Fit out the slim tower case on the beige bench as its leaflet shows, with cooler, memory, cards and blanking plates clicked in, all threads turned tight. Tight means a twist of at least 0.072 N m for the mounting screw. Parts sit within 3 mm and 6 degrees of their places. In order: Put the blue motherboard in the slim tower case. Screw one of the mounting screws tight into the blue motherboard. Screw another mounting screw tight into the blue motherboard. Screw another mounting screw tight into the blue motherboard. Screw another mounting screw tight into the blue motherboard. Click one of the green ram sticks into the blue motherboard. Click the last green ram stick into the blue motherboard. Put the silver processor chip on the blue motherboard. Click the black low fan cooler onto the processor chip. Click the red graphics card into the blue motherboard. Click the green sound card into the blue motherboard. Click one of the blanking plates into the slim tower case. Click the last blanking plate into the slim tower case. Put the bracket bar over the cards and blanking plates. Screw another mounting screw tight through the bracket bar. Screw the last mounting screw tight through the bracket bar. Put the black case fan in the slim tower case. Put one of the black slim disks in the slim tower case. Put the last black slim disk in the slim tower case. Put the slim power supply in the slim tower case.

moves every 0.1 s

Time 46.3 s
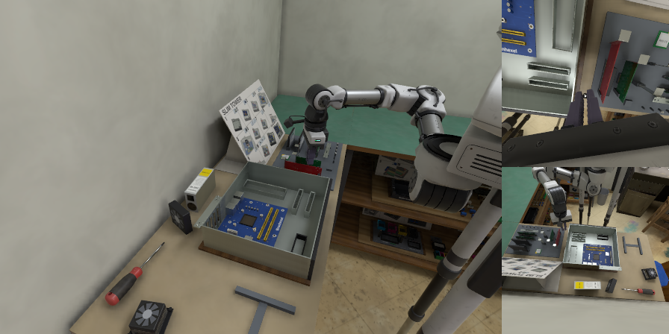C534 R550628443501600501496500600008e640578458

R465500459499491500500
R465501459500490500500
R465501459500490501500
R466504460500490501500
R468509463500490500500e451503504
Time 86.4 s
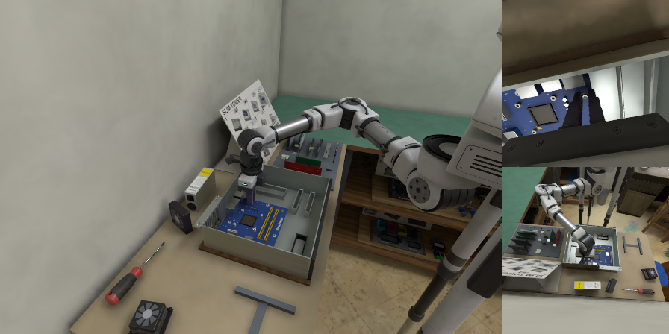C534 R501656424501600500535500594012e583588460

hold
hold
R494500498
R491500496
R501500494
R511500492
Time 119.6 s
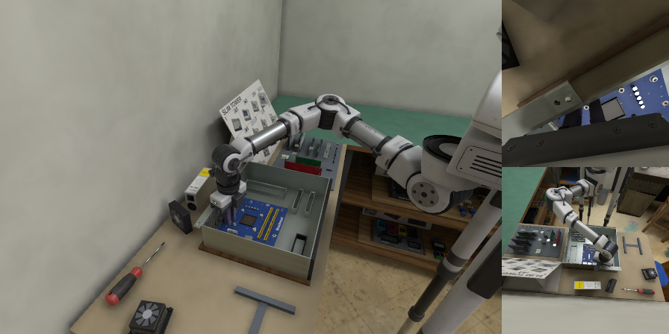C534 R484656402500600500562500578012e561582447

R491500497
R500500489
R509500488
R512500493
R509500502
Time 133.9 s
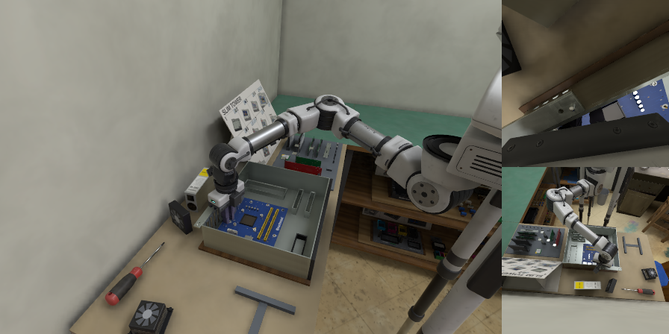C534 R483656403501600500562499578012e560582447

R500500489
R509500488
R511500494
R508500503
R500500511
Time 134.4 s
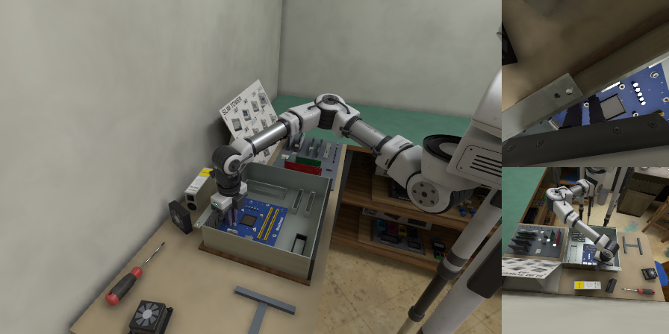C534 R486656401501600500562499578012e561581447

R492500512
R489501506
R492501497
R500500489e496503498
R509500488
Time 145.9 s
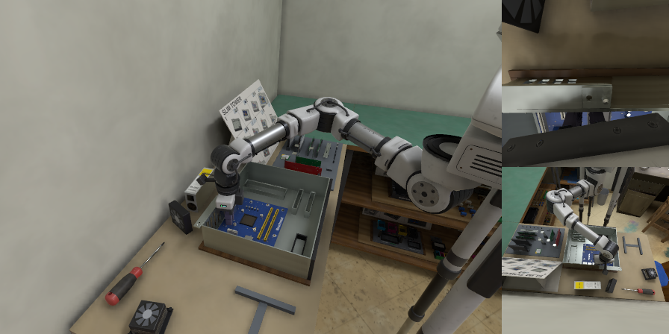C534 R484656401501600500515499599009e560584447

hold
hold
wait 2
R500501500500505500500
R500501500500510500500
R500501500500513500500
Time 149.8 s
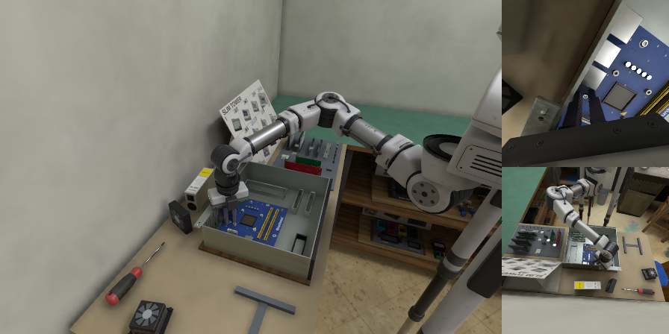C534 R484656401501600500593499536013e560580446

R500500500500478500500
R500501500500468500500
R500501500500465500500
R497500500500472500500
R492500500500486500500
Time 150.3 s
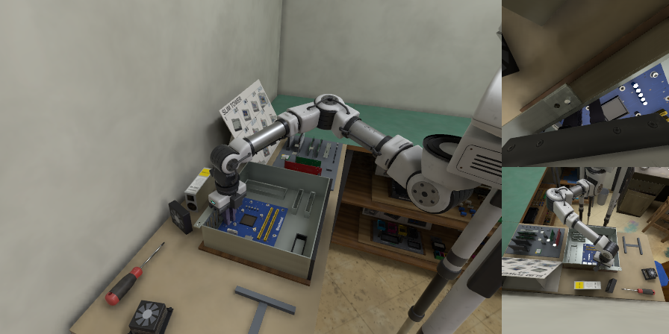C534 R484656402501600500565499576013e560582447

R494500498
R503500492
R509500492e504502503
R511500498
R505500507
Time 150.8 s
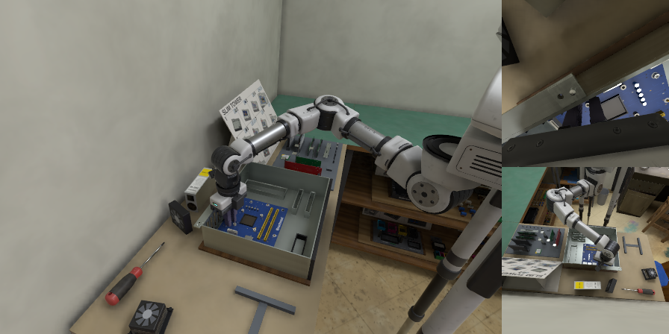C534 R485656400501600501562499578013e560582447

R495500513
R489500509
R490501501
R496501492
R505501488
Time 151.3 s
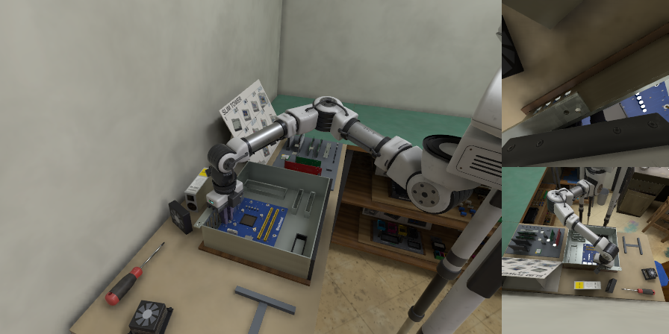C534 R482656402501600501563499578013e559583446

R511500491
R511500498
R505500507
R495500513
R492500510
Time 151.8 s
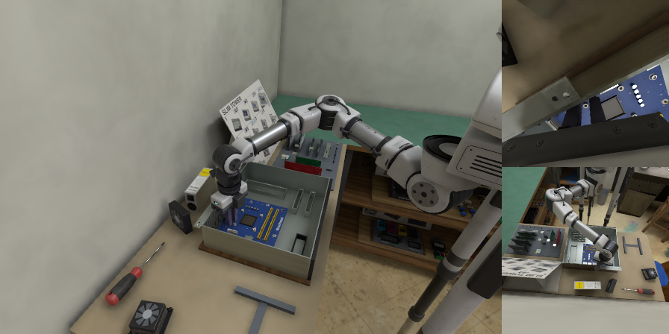C534 R485656402501600500562500578014e561583447

R497501501
R501501495501492500500
R502501496500478500500
R501500498500468500500
R500500500500465500500
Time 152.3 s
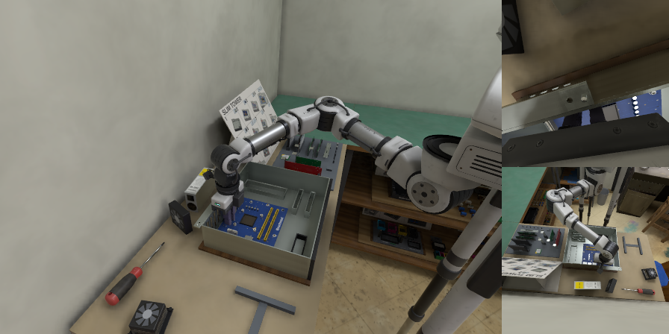C534 R484656402501600500539499592013e560583447

R500501500500472500500
R500501500500486500500
hold
hold
R500500500500500499487
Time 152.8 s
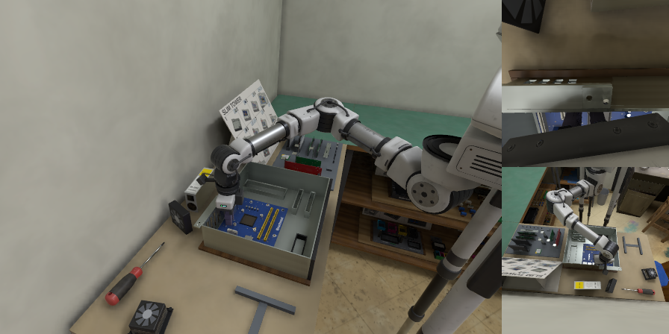C534 R484656401500600500515500599013e560584447

hold
R500500500500500500500
hold
hold
hold
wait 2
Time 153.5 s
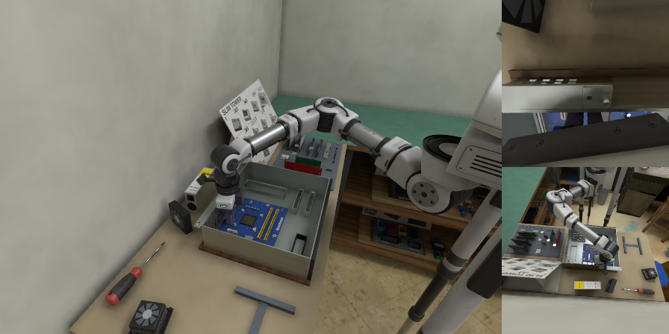C534 R484656401501600500515500599008e560584447

R500501500500505500500
R500501500500511500500
R500501500500513500500
R500501500500513500500
R500501500500510500500
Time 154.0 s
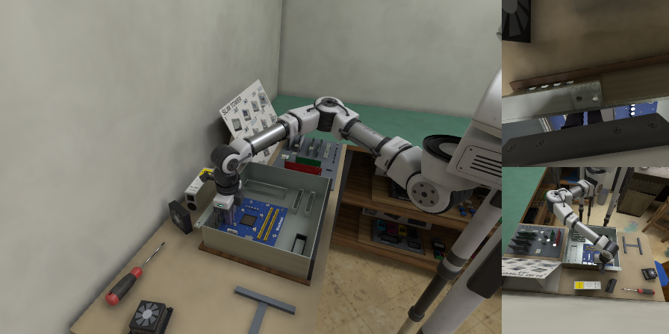C534 R484656401501600500533500594008e560584447

R500501500500506500500
R500501500500504500500
R500501500500505500500
R500500500500500500500
hold
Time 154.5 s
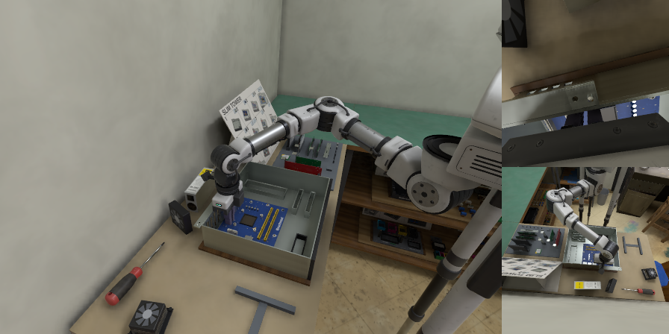C534 R484656401501600500537500593008e560583447

hold
hold
hold
R500500500500506500500
R500500500500513500500
R500500500500516500500
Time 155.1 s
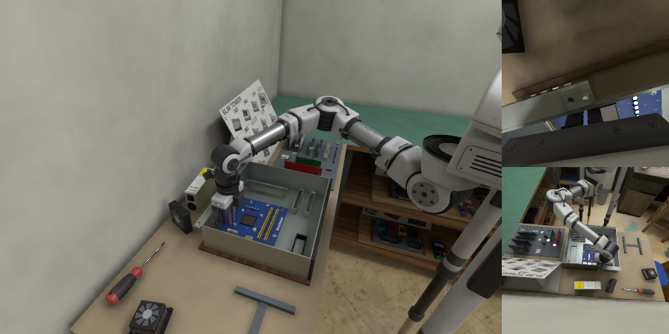C534 R484656401501600500545500589008e560583447

R500500500500516500500
R500500500500516500500
R500500500500516500500
R500500500500516500500
R500500500500517500500
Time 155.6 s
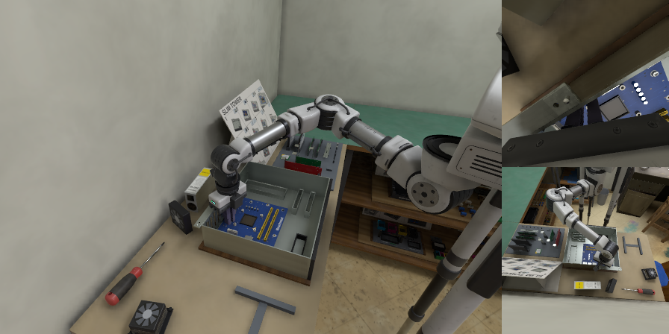C534 R484656401501600500571499571008e560582447

R500500500500517500500
R500500500500516500500
R500500500500516500500
R500500500500516500500
R500500500500516500500
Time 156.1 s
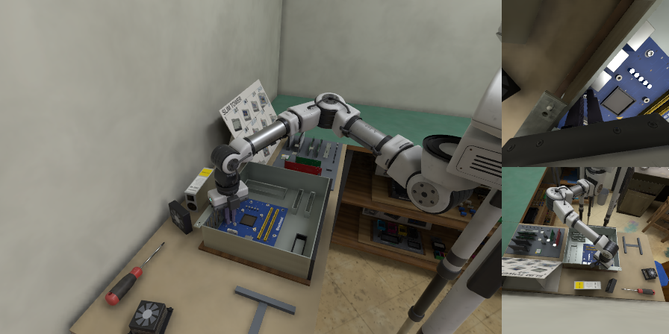C534 R484656401501600500588499547008e560581447

R500500500500515500500
R500500500500510500500
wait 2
R500500500500500500510
R500500500500500500505
hold
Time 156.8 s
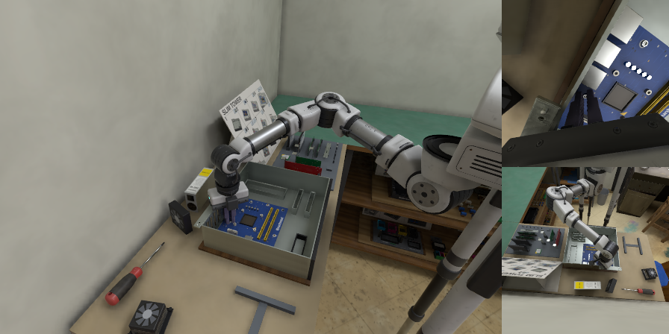C534 R484656401501600500593499537008e560580446

hold
hold
hold
hold
hold
R500488500
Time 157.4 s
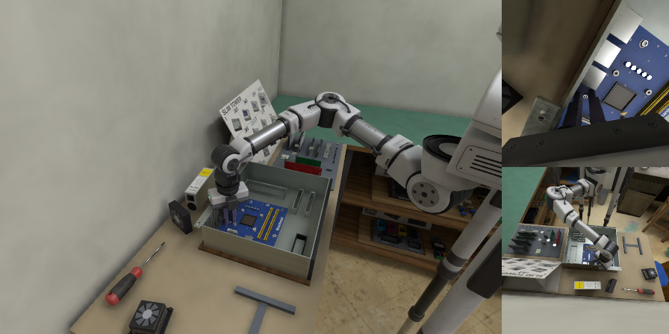C534 R484656401501600500593499537013e560580446

R500475500
R501460500
R503453503500499500503
R510454512500494500500
R519462521500487499500
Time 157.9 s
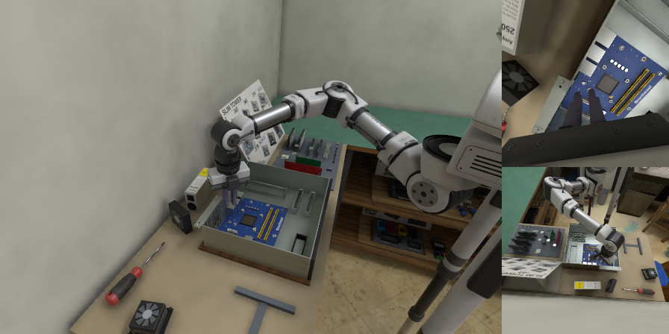C534 R485638402500600500593500538013e565570446

R528477531500480499500
R533491537500475500500
R536499541500474500500
R536500541500474500500e544511519
R536500541500474499500e544512516
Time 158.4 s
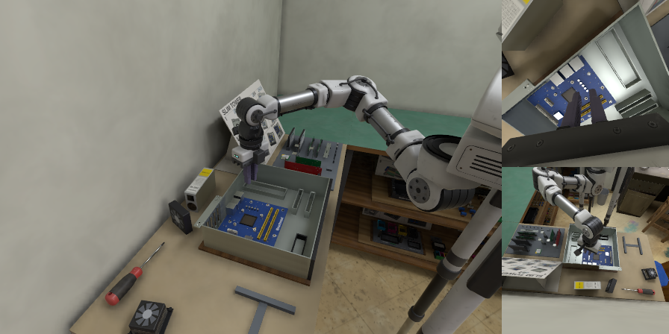C534 R502630423500600500567500574016e586571456

R536500541500474499500e544511513
R536500541501474500500e544511510
R536500541501475500500
R536500541500475500500
R536500541500474499500
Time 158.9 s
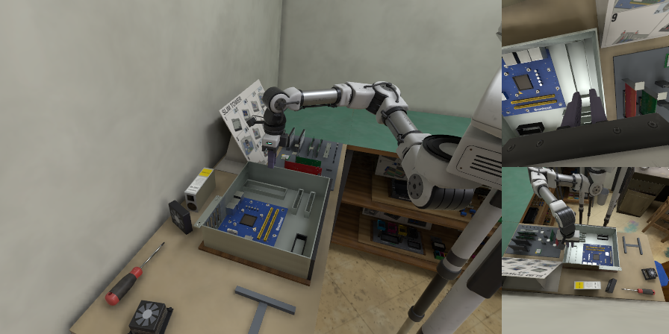C534 R519630443500600500531500595016e609577462

R536500541501474499500
R536501541501474500500
R536501541500474500500
R536500541500474499500
R536500540500474499500
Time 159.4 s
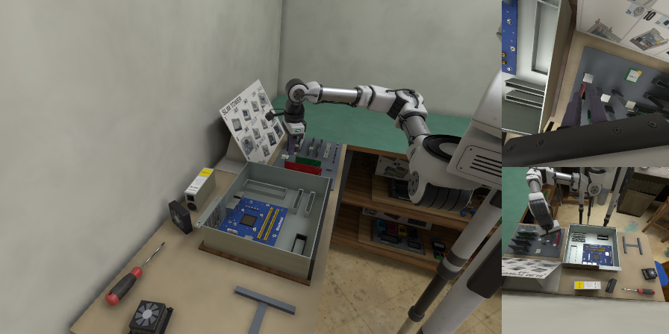C534 R539630467500600500479500598016e629582462

R536500540500474500500
R537500541501475500500
R536500541501475500500
R536500541500474499500
R536500540500474499500
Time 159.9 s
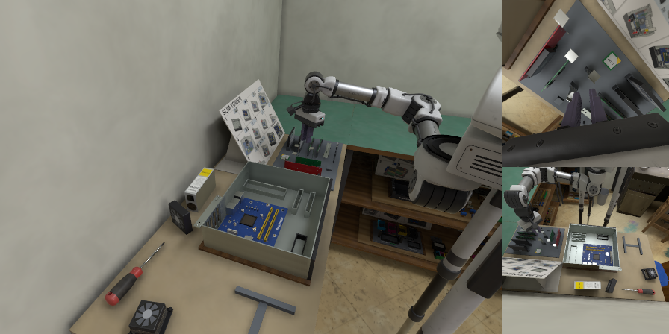C534 R558630489500600500438500578016e642586459

R536500540500474500500
R536501540501474500500
R535504539501473500500
R532509536501474499500
R522519525500483499500
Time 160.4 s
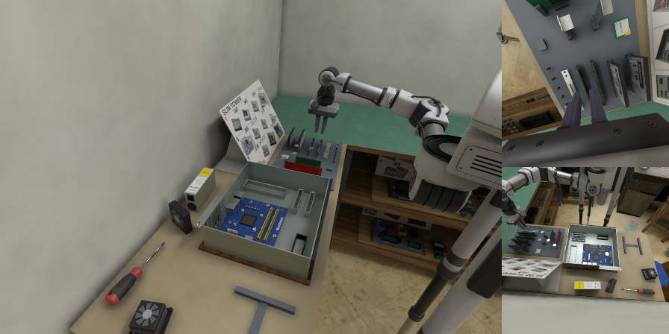C534 R576632510500600500409500541016e647589457

R511529514500493500500
R504532506
R501529501
R500517499
hold
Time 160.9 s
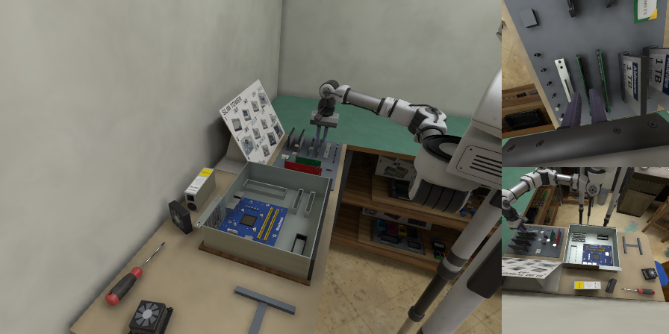C534 R579645513500600500406500535016e649596457

hold
hold
R499505501
R499510502501500499500
R500512501
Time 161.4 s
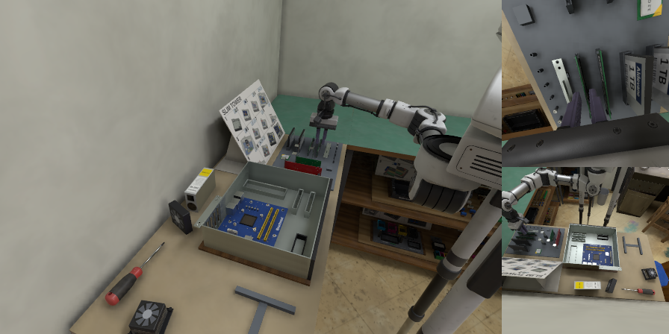C534 R579648514500600501406500535016e648597457

R500511500
R501510500
R500509500
R500506500
hold
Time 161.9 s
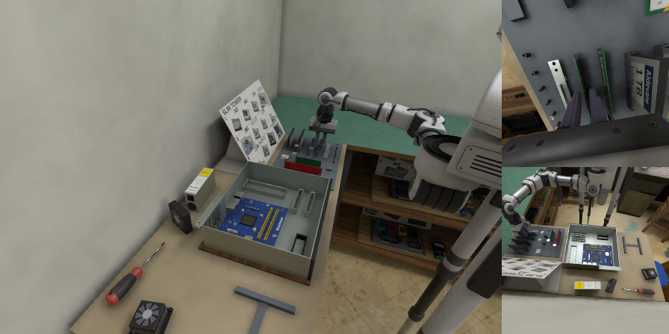C534 R579652514501600501406500535016e649599457

hold
R500500500500500500484
hold
hold
hold
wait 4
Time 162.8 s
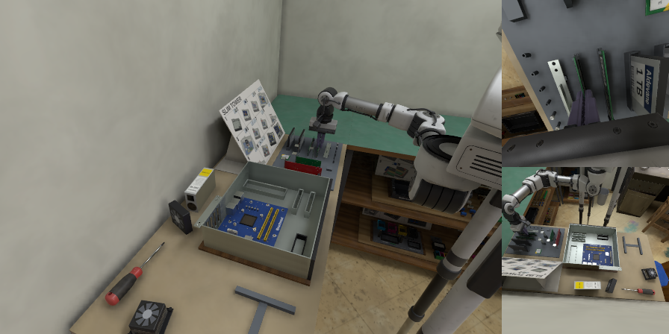C534 R579652514501600501406500535002e649599457

R500489500e499500501
R500477500e498493501
R500462499
R498452497
R492452487
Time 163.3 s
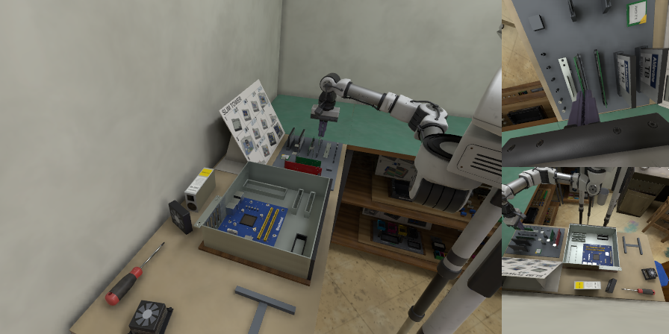C534 R578635513500600501406500535002e648593457

R485459476e499466496
R478474464e499471496
R474488457e500485497
R471498453e498495500
R470500452
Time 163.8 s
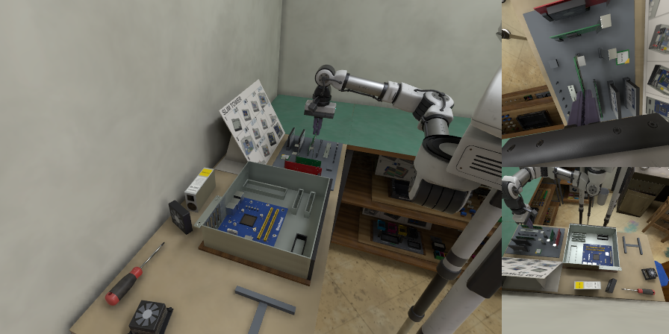C534 R568626494501600501406500535002e647582456

R470500452
R470501452
R470501452
R470500452
R470500453
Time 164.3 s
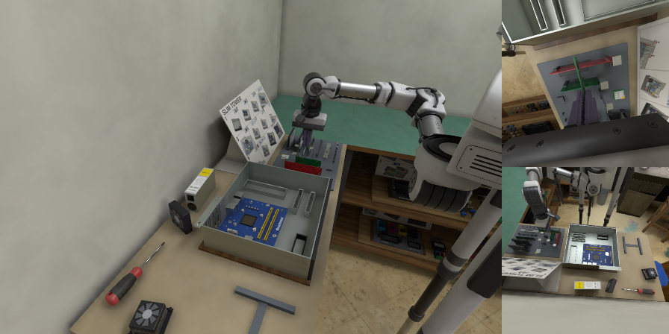C534 R551626466501600501406500535002e641579458

R471500453
R471500452
R471500452
R470500452499500500500
R470500453
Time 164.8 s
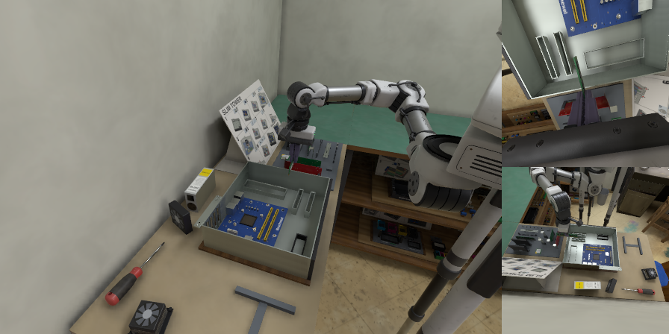C534 R538626443501600501406501535002e625575461

R471500452
R471500452e456500503
R471500453e453499500
R470501453e451495496
R471501452e451493493
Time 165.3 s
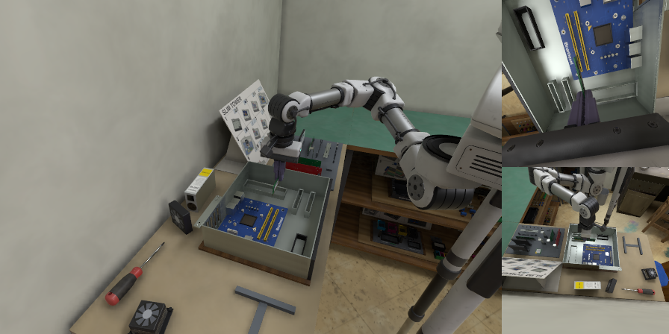C534 R521626415502600501407501535002e601572460

R472503453
R476513462
R482524472
R490533484
R496536493
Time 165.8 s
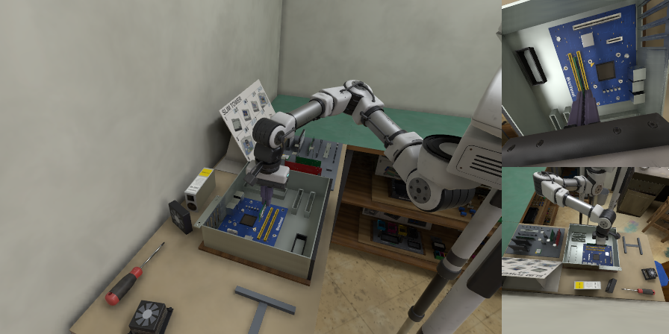C534 R512637400502600501407501535002e582573456

R499535499
R500529500
R500517500500500500500
hold
hold
hold
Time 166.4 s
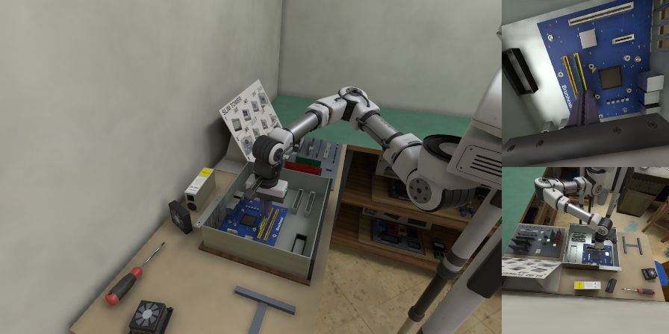C534 R512647400501600501406501535002e580579457

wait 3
R501505500
R501509499
R500510499
R499508500
R500507500
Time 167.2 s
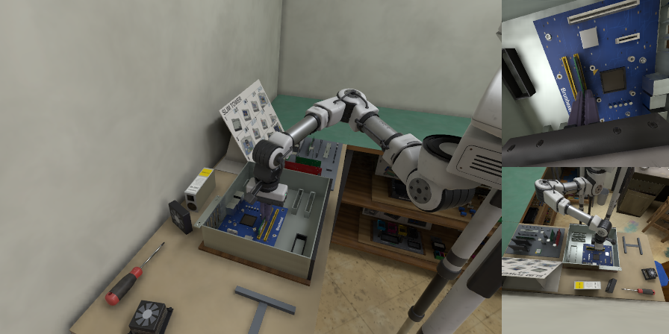C534 R512651399501600501406501535002e580581457

R500506500
R500508500
R500510500
R500511500
hold
hold
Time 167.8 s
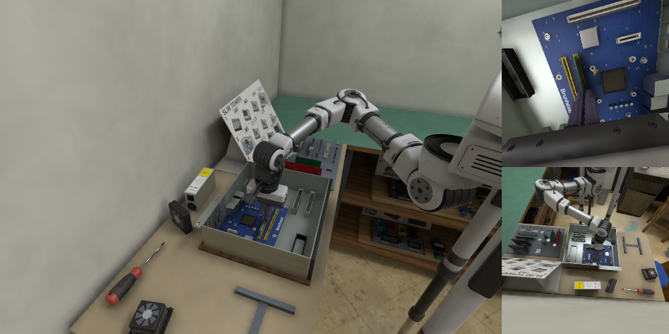C534 R512651399501600501407501535002e579581457

R500507500
R500503500
R500500500
R500497500
hold
hold
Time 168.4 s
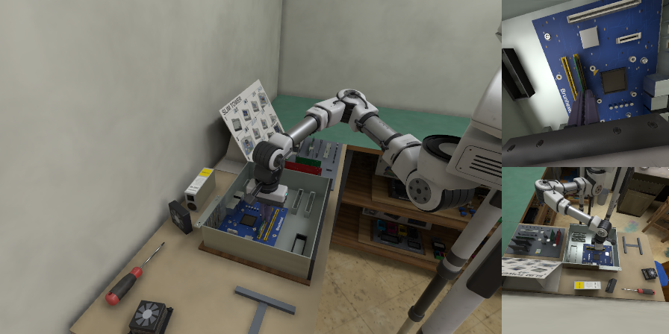C534 R512651399501600501407501535002e580581457

R500498500
R500499500500500500510
R500500500
hold
hold
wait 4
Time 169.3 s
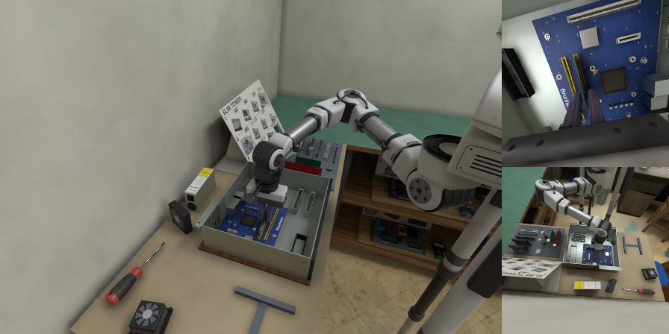C534 R512651399501600501407501535012e579581457

R500488500
R501474501
R502459504
R505454509500500500504
R512463522
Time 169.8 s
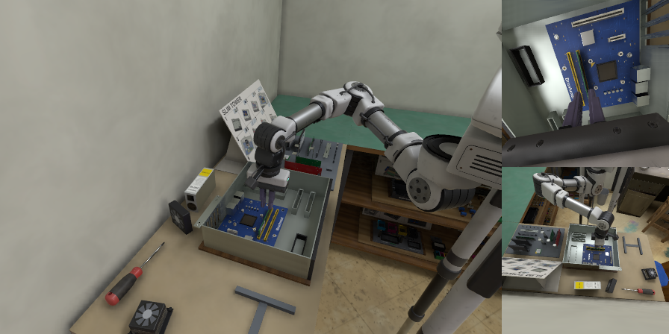C534 R513636401501600501407501536012e583574457

R519477537
R524490547
R525497549
R526501549500500500500
R526500549
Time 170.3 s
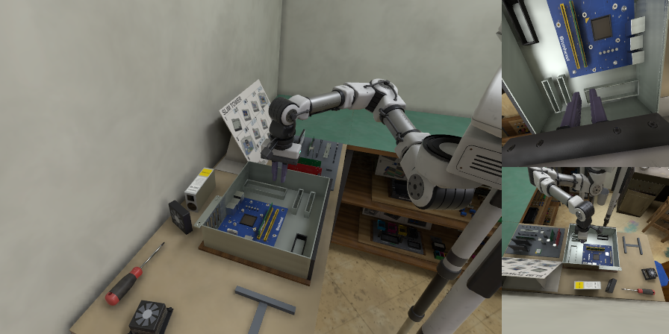C534 R525630424501600500406501535016e606574461

R526500549
R525500550
R525501550
R526500549
R526500549
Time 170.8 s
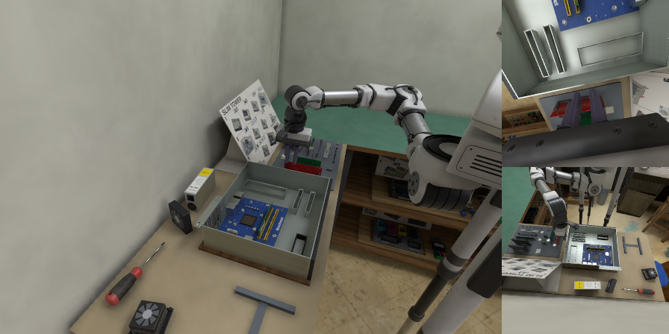C534 R537630450501600500406501535016e626579461

R525500549
R525500549
R525500549
R526500549
R526500549
